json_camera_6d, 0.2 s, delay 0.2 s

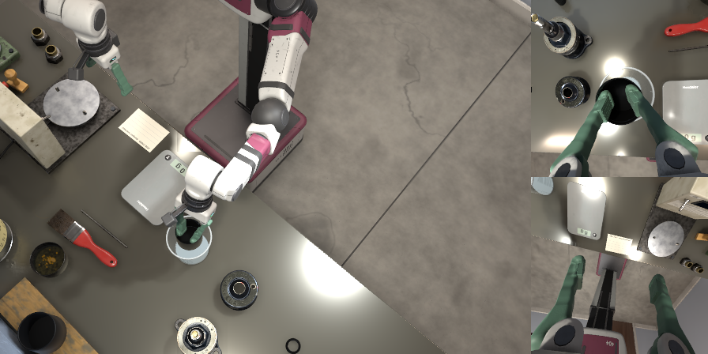R -361 -235 1235, -5 38 92, -76 -62 21, 100. L -185 134 1291, -25 67 70, -87 -47 14, 21. Camera 2321, 5 -38 -92
{"right": {"position": [-0.361, -0.235, 1.235], "rotation": [-0.649, 0.690, -0.319, -0.759, -0.617, 0.209], "gripper": 0.100}, "left": {"position": [-0.185, 0.134, 1.291], "rotation": [-0.426, 0.572, -0.701, -0.870, -0.471, 0.144], "gripper": 0.021}}

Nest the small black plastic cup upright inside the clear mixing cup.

{"right": {"position": [-0.360, -0.235, 1.234], "rotation": [-0.649, 0.691, -0.318, -0.759, -0.617, 0.208], "gripper": 0.100}, "left": {"position": [-0.193, 0.135, 1.290], "rotation": [-0.424, 0.568, -0.706, -0.870, -0.473, 0.142], "gripper": 0.024}}
